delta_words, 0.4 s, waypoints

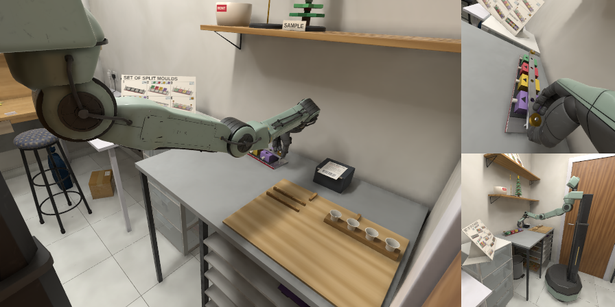R 242 520 990, 0 100 0, -24 0 97, 37, tips 19 28 148, 31 84 150, 8 84 150, -13 49 80. Base. Camera 594, 2 48 88, 100 -3 0

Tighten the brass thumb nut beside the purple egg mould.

R right 0 cw 2 close 13t500506500i500492500m500492500r499500499 B500500500
